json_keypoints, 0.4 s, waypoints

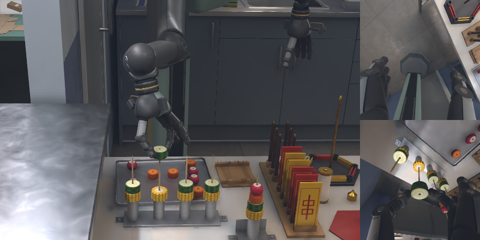R 443 -798 217, 30 -6 -95, 17 99 -1, 34, tips 0 -27 144, 23 83 143, 0 24 146, -23 78 145. L 481 -62 280, 0 0 -100, 0 -100 0, 126, tips 0 76 145, 23 -74 147, 0 -74 147, -23 -74 147. Base. Camera 1195 -1807 855, -52 75 -41, 82 57 2
{"right": {"points": [407.3, -791.3, 331.0, 438.8, -824.6, 216.9, 448.0, -771.7, 216.6], "thumb": [0.0, -27.0, 144.4], "index": [23.0, 82.6, 143.4], "middle": [0.0, 24.4, 146.2], "ring": [-23.0, 77.6, 145.0]}, "left": {"points": [481.4, -61.8, 399.9, 481.1, -134.7, 279.9, 481.1, 11.4, 280.0], "thumb": [0.0, 75.7, 144.9], "index": [23.0, -74.1, 146.5], "middle": [0.0, -74.1, 146.5], "ring": [-23.0, -74.1, 146.5]}, "base": [0.0, 0.0, 0.000]}

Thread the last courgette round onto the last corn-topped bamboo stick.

{"right": {"points": [403.6, -792.2, 284.5, 440.0, -818.2, 171.5, 446.5, -779.9, 171.5], "thumb": [0.0, -19.6, 142.5], "index": [23.0, 82.2, 143.6], "middle": [0.0, 13.3, 143.3], "ring": [-23.0, 78.4, 144.6]}, "left": {"points": [481.2, -61.5, 399.9, 481.1, -134.6, 280.0, 481.0, 11.5, 279.9]}, "base": [0.0, -0.1, 0.000]}
